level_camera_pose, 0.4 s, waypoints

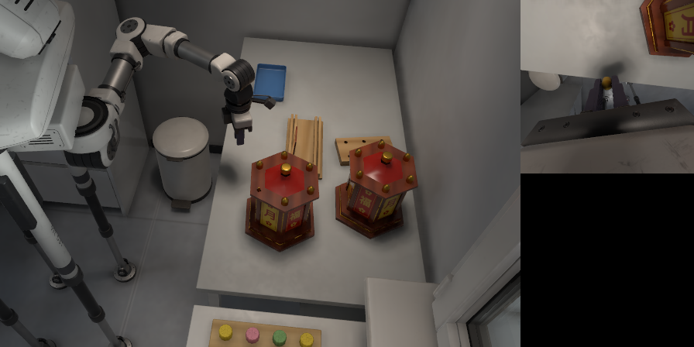R -28 960 903, 1 100 -1, 27 -1 -96, 17. Base. Camera 1102, 3 78 63, 100 -3 0
R493740476501600499527499404017 B500500500

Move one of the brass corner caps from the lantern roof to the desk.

R491762483501600499519499402000
